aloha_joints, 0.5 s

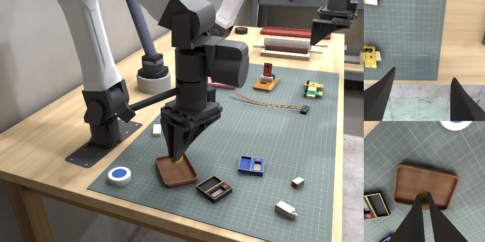R joints 2 -10 131 59 90 -68, 256 -335 43, -1 0 -100, -94 35 1, 11. L joints 2 25 74 81 92 -2, 397 297 119, -1 4 -100, 7 100 4, 75. Camera 526 -795 414, -42 77 -49, 88 47 -2
[0.034, 0.436, 1.296, 1.420, 1.614, -0.033, 1.00, 0.030, -0.176, 2.290, 1.038, 1.572, -1.181, 0.15]

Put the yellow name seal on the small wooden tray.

[0.034, 0.436, 1.296, 1.420, 1.614, -0.033, 1.00, 0.033, -0.165, 2.368, 0.935, 1.572, -1.177, 0.01]
